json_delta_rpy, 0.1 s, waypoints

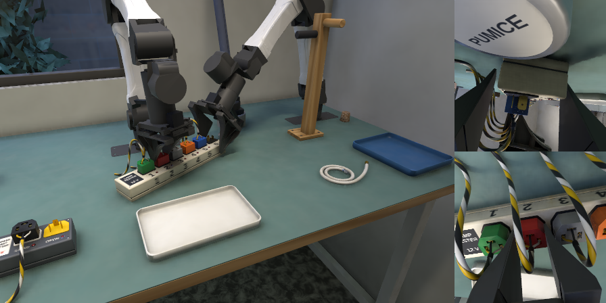R 245 -293 856, 8 4 -100, -46 89 0, 31. L 183 -138 825, 31 -64 -70, 90 44 0, 75. Camera 847 -369 1156, -83 34 -45, 39 92 -1

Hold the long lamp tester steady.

{"right": {"position": {"x": -0.7, "y": 0.2, "z": 0.5}, "rotation": {"roll": -0.4, "pitch": 0.0, "yaw": -0.1}, "grip": 0.29}, "left": {"position": {"x": 1.1, "y": -1.8, "z": 0.1}, "grip": 0.66}}
